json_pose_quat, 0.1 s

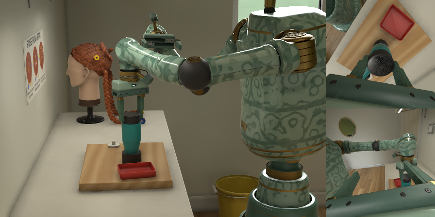R 413 -143 384, -2 100 -7, 100 2 7, 110. L 543 52 185, 0 1 -100, 91 41 0, 57. Base. Camera 655 1695 627, -13 -96 -25, -99 13 -1
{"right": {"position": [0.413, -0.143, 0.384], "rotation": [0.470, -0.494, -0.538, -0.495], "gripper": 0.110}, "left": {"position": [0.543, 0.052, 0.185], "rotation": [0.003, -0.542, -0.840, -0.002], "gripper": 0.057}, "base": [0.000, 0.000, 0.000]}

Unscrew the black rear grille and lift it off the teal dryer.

{"right": {"position": [0.414, -0.143, 0.383]}, "left": {"position": [0.544, 0.051, 0.184], "rotation": [-0.002, -0.323, -0.946, -0.005], "gripper": 0.048}}
